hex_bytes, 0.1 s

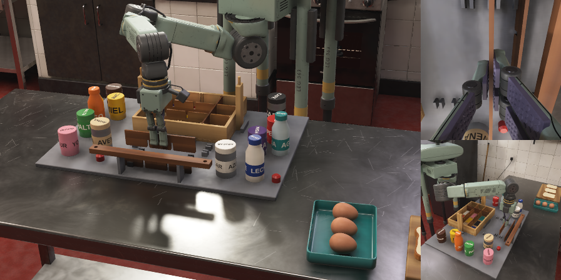R -154 775 1481, 0 100 0, -29 0 -96, 3. Base. Camera 1738, -1 47 88, 100 3 0

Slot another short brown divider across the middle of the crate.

80876C7AC7FE806742FFF800800800
